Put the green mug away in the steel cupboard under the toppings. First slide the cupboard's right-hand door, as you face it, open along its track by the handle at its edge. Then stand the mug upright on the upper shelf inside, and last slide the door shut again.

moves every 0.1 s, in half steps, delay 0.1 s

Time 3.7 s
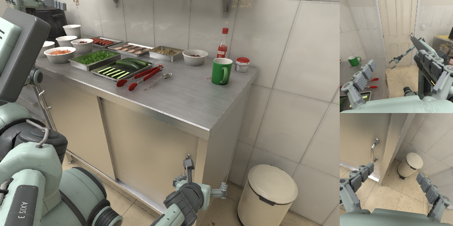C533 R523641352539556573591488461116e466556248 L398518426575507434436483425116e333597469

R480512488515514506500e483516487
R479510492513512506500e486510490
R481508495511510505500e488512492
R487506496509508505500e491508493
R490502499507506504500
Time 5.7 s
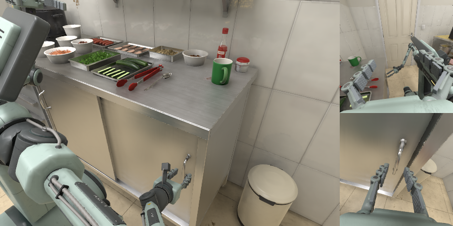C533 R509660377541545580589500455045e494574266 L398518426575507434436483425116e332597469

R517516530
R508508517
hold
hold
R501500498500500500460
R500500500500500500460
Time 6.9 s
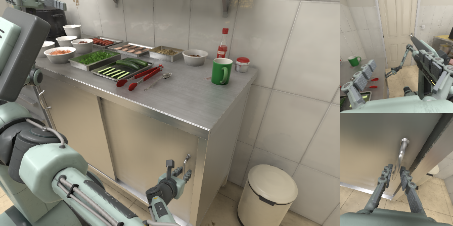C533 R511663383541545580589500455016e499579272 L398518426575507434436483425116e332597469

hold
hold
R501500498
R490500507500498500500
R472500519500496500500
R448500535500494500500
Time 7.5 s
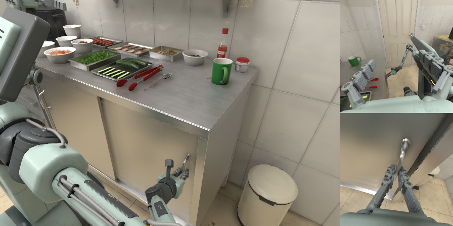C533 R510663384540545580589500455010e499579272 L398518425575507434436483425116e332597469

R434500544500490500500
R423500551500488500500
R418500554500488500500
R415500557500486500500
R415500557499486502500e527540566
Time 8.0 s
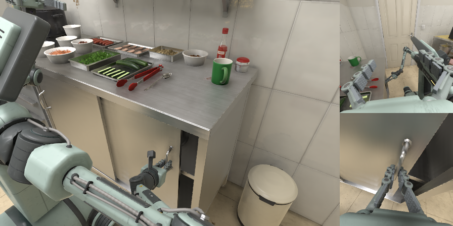C533 R489663398533544583593499463010e506590286 L398518426575507434436483425116e332597469

R415500557499488502500
R418500556500488500500
R418500556500486500500
R418500554500486500500
R418500554500488500500e503544590
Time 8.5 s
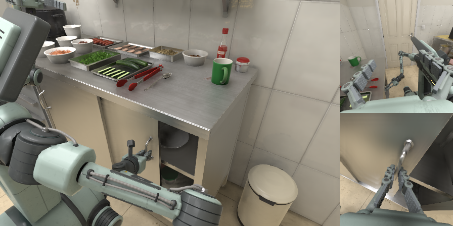C533 R469663411525545586596500472010e510600303 L398518426575507434436483425116e333597469

R418500554500488500500e498542593
R418500554500488500500e491542591
R418500554500488500500e485540589
R418500554500488500500e481536590
R423500551500488500500
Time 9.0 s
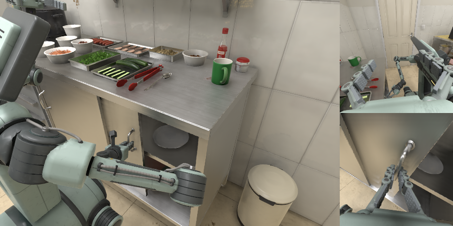C533 R447663426517545588598500481010e508613329 L398518426575507434436483425116e332597469

R432500543500488500500
R444500536500490500500
R457500525
R470500517499494502535
R485500508
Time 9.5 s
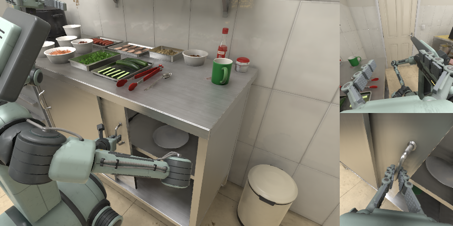C533 R431663437511545589599500488010e501620347 L398518426575507434436483425116e333597469

hold
hold
hold
hold
hold
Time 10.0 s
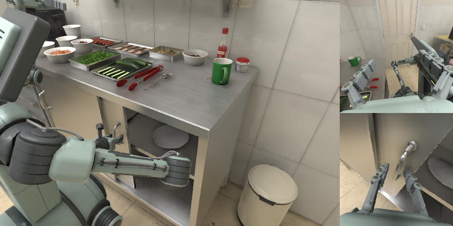C533 R430663437509545589600500490045e501620349 L398518426575507434436483425116e333597469

hold
R499498496
R497490480
R499482460
R509478440501498498500
R523480426499492498500
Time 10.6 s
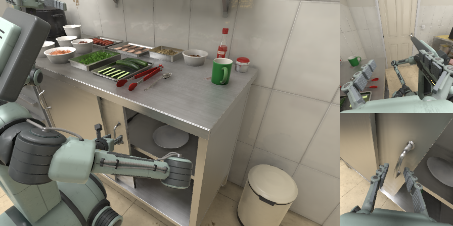C533 R430661433509545589600500490046e502620346 L398518426575507434436483425116e333597469

R544494427496486499500e546436397
R565508433494480498500
R574516438494478498500
R576518438494478498500
R575518440492476498500
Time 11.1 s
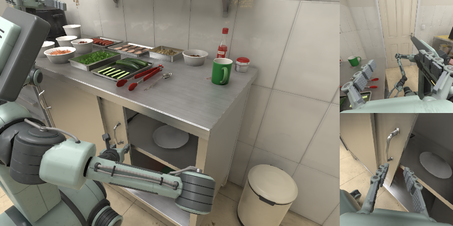C533 R443660414497548588600498504046e512603315 L398518426575507434436483425116e332597469

R576518438492476498500
R576518438492478500500
R575518440492478500500
R572516444494478498500
R568516444494478498500
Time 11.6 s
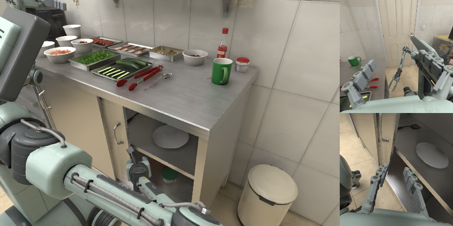C533 R466665395478555581596498528046e503583278 L398518426575507434436483425116e332597469

R570518443494478498500
R573520442494478498500
R575520440492476498500
R573518440492476498500
R571518441492478498500
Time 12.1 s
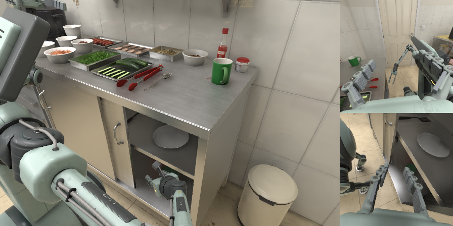C533 R484669381464559572589498546046e498580271 L398518426575507434436483425116e332597469

R567518446492480498500
R554516457494484498500
R537510473496488499500
R518506487
hold
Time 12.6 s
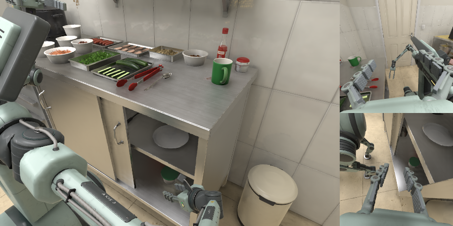C533 R501673367453563562579500561046e499580272 L398518426575507434436483425116e332597469

hold
hold
hold
R497476497502500501540
R493450494503502503540
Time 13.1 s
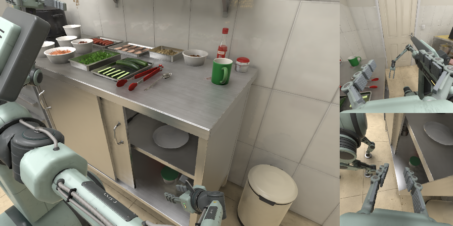C533 R501673367453563561579500561046e499580272 L398518426575507434436483425116e332597469

R490424493505504504540
R486408490505504504540e453482447
R487398488507504504540e447486445
R487396488507504506540
R484394489509504507540
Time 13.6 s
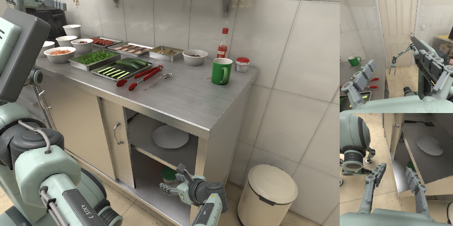C533 R498652365454559566581499558066e488576260 L398518426575507434436483425116e333597469

R484396489509504507536
R486394490509504507500
R486394490509504507500
R484394489509502507500e460500474
R486394490509502507500e463504477
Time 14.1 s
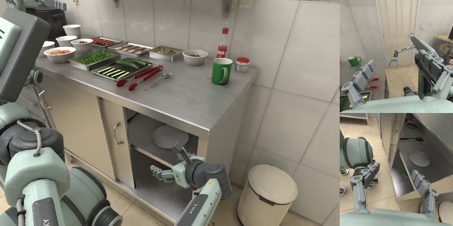C533 R495623361454553572584499554098e475571250 L398518426575507434436483425116e333597469

R490394491509504507500e469502483
R493394496509506507500e478500490
R506396510509508507500e495502496
R521404527509510507500e521504512
R541420545507512504500
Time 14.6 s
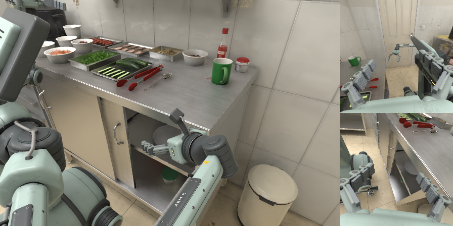C533 R493595360457546577587500549116e467571246 L398518426575507434436483425116e332597469

R557438562505514504500
R569460572503514503500
R574476577504516501500
R575484580504518501500
R575488580502518501500
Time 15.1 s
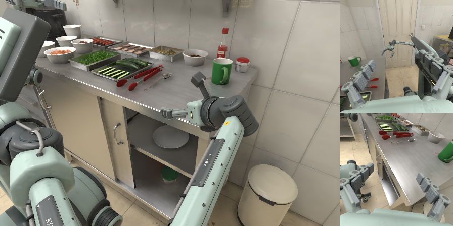C533 R508580376465543583592500538116e483571256 L398518426575507434436483425116e332597469

R576490578502516499500
R578490578502516499500
R578490578502518501500
R575490580502518501500
R575488580502518499500
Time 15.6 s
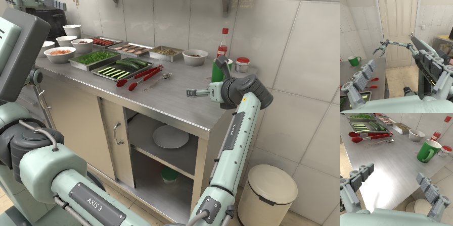C533 R529577398477542588597501525116e500576274 L398518426575507435436483425116e332597469

R578490578502518499500
R574490575500516500500e537514581
R567492571500516500500e531504580
R553492557502514499500
R537496540502510499500
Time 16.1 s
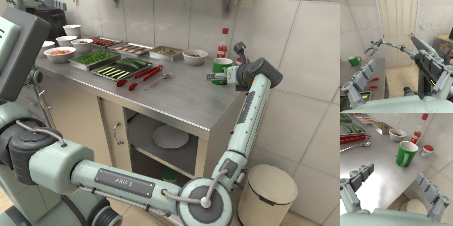C533 R548574418490542590599501511116e511581297 L398518426575507435436483425116e332597469

R519498520
R506500508
hold
hold
R500510521
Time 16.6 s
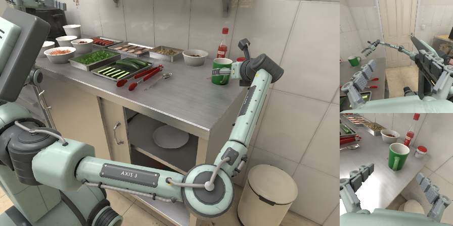C533 R553573423494541591600500507116e513581303 L398518426575507434436483425116e332597469

R502516544
R502522565
R503524571
R500520566
R500514558
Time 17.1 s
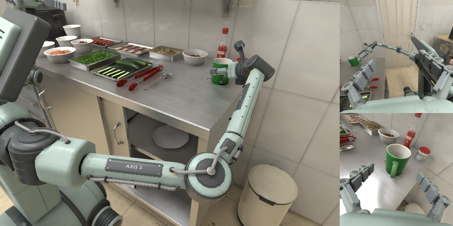C533 R554577436493541591600500507116e515583313 L398518426575507434436483425116e333597469

R499510554
R497508553
R497506547
R498504537
R498502520
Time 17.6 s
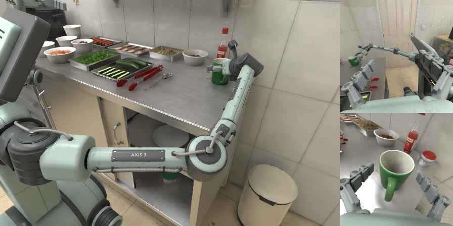C533 R553580451493541591600500507116e515584327 L398518426575507434436483425116e332597469

hold
hold
R500500500500500500460
R500500500500500500460
R500500500500500500460
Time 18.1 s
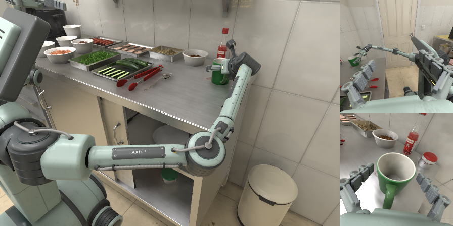C533 R553581453494541591600500507114e515584329 L398518426575507434436483425116e332597469

R500500500500500500460
R500500500500500500460
R500500500500500500460
R500500500500500500460
R500500500500500500490
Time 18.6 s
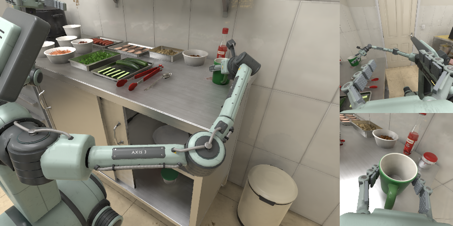C533 R553581453494541591600500507077e515584329 L398518426575507434436483425116e333597469

R501496498500500500490
R500478492500500500490
R501456484
R501446482
R500452485
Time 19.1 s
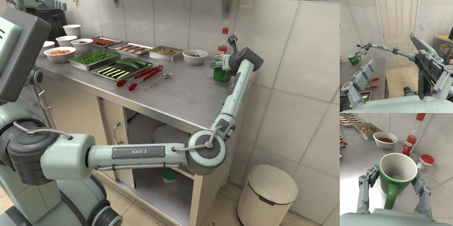C533 R553575451494541591600500507076e515582328 L398518426575507434436483425116e333597469

R500474492
hold
hold
R500498500
hold
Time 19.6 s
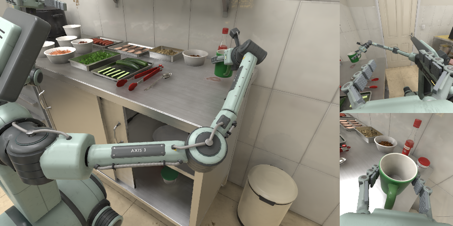C533 R553571450494541591600500507076e515580328 L398518426575507434436483425116e333597469

hold
hold
R485498479500498500500
R471500456500496500500
R458500434500494500500
R447500423500490500500e493500409
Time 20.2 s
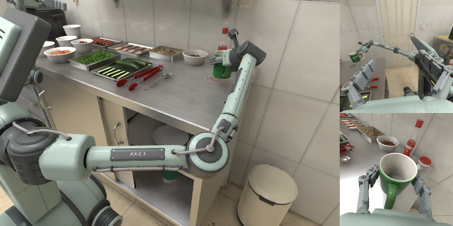C533 R550570445493541591600500508076e515580322 L398518426575507434436483425116e333597469

R442500413498488499500
R440500410498488499500
R440502412499488502500
R440502412499488502500
R440500410498488501500
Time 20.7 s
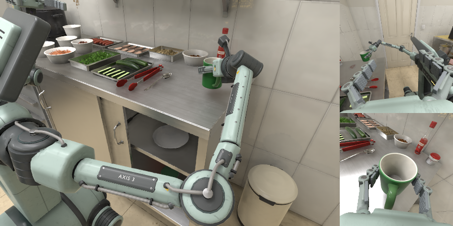C533 R535571422486541590599500516076e511580296 L398518426575507434436483425116e333597469

R440500410498488499500
R442500411500488500500
R442502411499490502500
R440502410498490501500
R440502410498488499500e436486426
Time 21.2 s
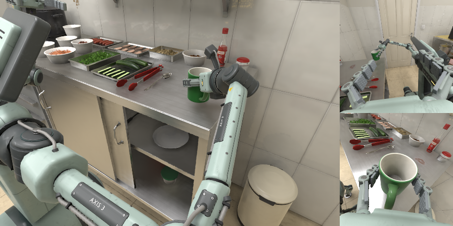C533 R517572396477541588597500525076e494574267 L398518426575507434436483425116e333597469

R440500410500488500500
R440502412500488500500
R442508413498490499500
R441516415499492502500
R444538426499498502500
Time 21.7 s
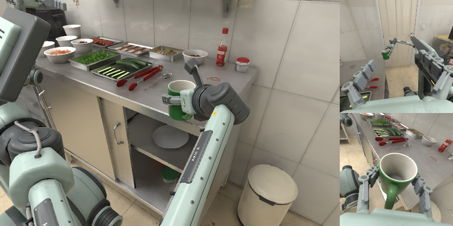C533 R503573374470541586594499533076e478572252 L398518426575507434436483425116e333597469

R453562445498504499500
R468584474498512499500e424514466
R485596500498520501500
R497600518499522502500
R504598528498524499500
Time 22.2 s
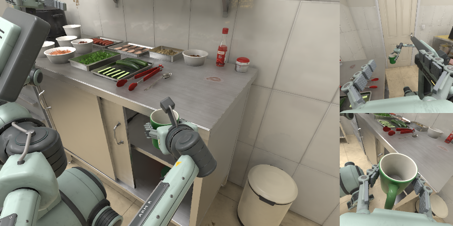C533 R492591363477541588597500525076e456575241 L398518426575507434436483425116e333597469

R509598534498526499500
R509596536498526499500
R512596539498528499500
R517592542496530499500
R520586547498532501500
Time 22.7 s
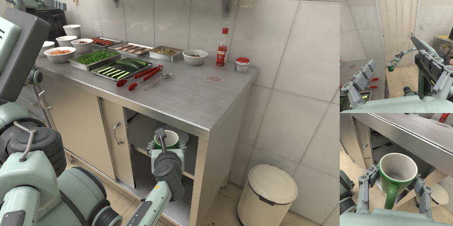C533 R494618373499540592600500501076e460573242 L398518426575507434436483425116e332597469

R523578550498534501500
R527568551498536499500
R526562553500538500500
R529554552499538502500
R531548551498536501500
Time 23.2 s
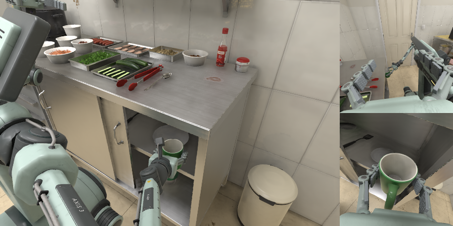C533 R501639387529540587595500469076e489569262 L398518426575507435436483425116e332597469

R531540551498536499500
R531534552500536500500
R531530552500536500500
R531526552500536500500
R531524552500536500500e530562606
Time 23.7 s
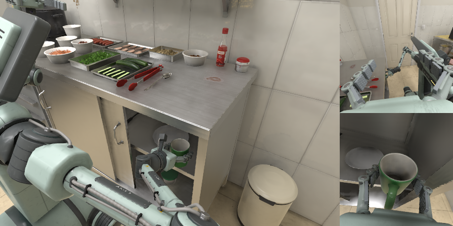C533 R509650401556541572579500438076e506589286 L398518426575507435436483425116e332597469

R533524553500536500500
R533524553500536500500
R531524552502536501500
R528522549502532501500
R527522545500528500500
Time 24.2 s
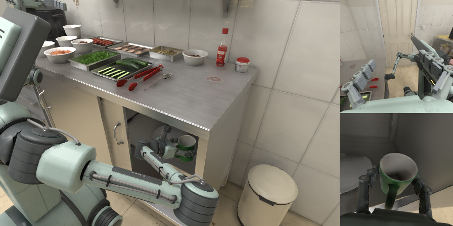C533 R518657415577541548553500415076e511605315 L398518426575507434436483425116e332597469

R525524536500522500500
R521526527502516501500
R518530518502508501500
R516532511
R509524505
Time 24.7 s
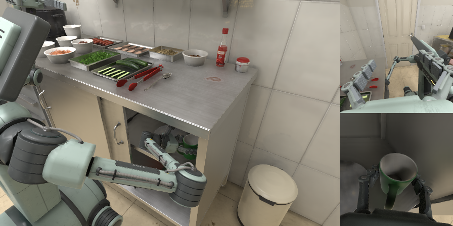C533 R525665424585541533536500407076e508614330 L398518426575507434436483425116e332597469

R502516501
R498510499
R498508499500500500527
hold
hold
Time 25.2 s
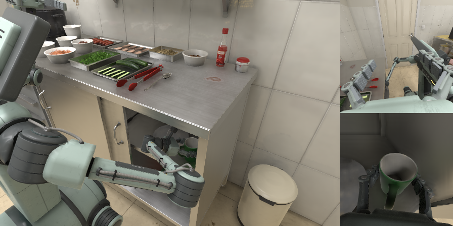C533 R526669424585541533536500407076e507616331 L398518426575507434436483425116e332597469

hold
R500502500
hold
hold
hold
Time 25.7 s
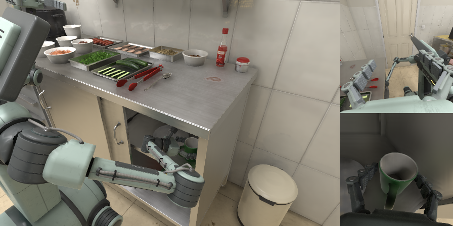C533 R526670424585541533536500407104e507616331 L398518426575507434436483425116e332597469

hold
hold
R479494492e504494501
R455488483
R432480475500498500500
R418478468500496500500
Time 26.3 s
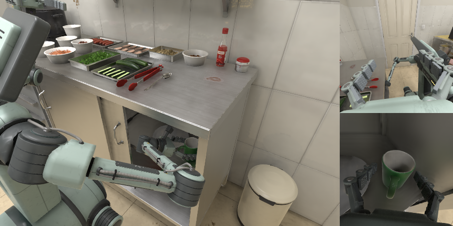C533 R517667421585541534537500407104e507616331 L398518426575507434436483425116e332597469

R408480466500488500500
R404486464500480500500
R404490464500474500500
R402492466498468499500
R402492466498466499500
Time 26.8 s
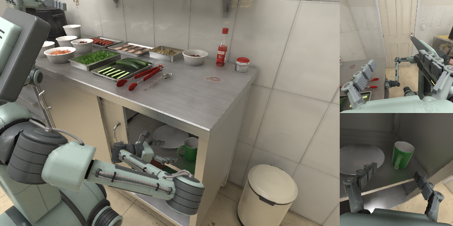C533 R491663411576542550555500417104e507617325 L398518426575507434436483425116e333597469

R401492468500466500500e499504483
R403492475501464498500e498504491
R405492483501464498460e497508497
R407492498500464500460e494510507
R409492512499464502460e495510517
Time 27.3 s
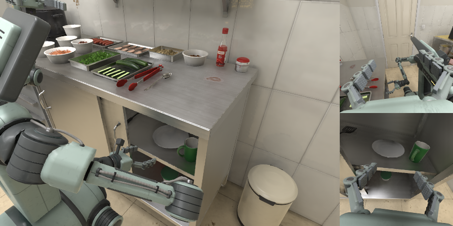C533 R467661405557541571578500437104e506619323 L398518426575507434436483425116e333597469

R414492523499464502500e495508526
R417490535500464500460e497506532
R420490542498464499460e497500541
R420490546498464501469e498496543
R425490545499464502500e499492541
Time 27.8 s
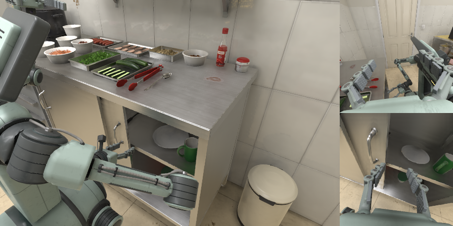C533 R444658413531542585594499466064e504621331 L398518426575507434436483425116e332597469

R430490542500466500500e499492541
R445492534500474500500e498492535
R462496523499482502500
R482498512
hold
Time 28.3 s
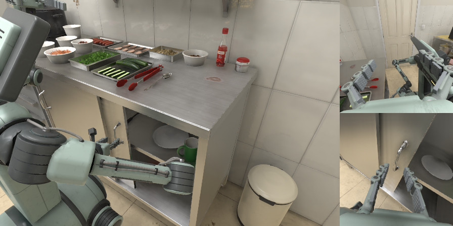C533 R429656422510543590599500489045e503620341 L398518426575507434436483425116e332597469

hold
hold
R501508519
R504518538
R505524549
R507524550
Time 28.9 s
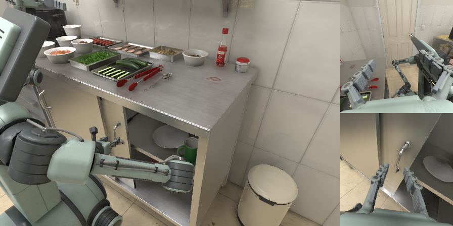C533 R429658427509543590599500489045e503620344 L398518426575507434436483425116e332597469

R506520545
R505516535
R501508519
hold
R500500500
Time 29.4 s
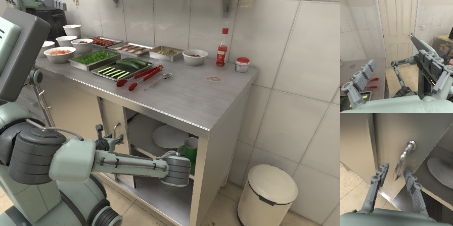C533 R430663437509543590599500489045e501620349 L398518426575507434436483425116e332597469

R501500498500500500460
R501500498500500500460
R500502500500500500460
hold
R500500500500498500465
hold
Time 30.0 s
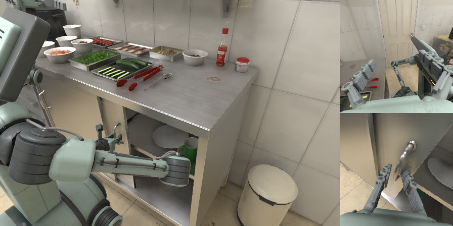C533 R430663437509543590599500489023e501620349 L398518426575507434436483425116e332597469

hold
hold
R502500499
R515500490500504500500
R533500478500506500500
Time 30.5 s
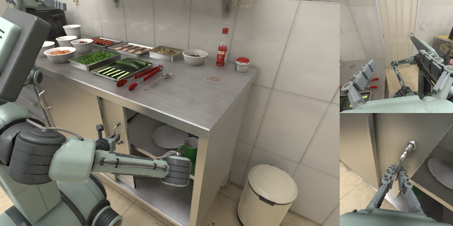C533 R430663437509543590600500490010e501620348 L398518426575507434436483425116e332597469

R552500465501508498500e523480455
R564500456501510498500
R574500450498512499500
R580500446498514499500
R582500444500514500500
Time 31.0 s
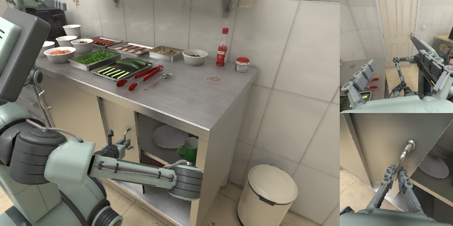C533 R447663426516543589598500482010e507614334 L398518426575507434436483425116e332597469

R582500444500514500500
R582500444501514498500e509456417
R582500446501514498500
R582500446498514499500
R582500444498514499500
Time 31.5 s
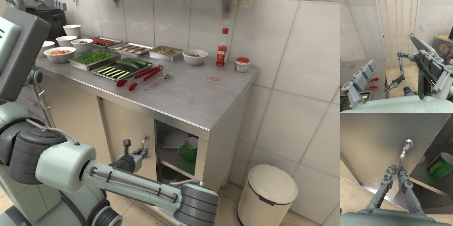C533 R469663411527542587596500471010e511603309 L398518426575507434436483425116e332597469

R582500444500514500500
R584500445501514498500
R582500444500514500500
R582500446498514499500
R572500452498512499500
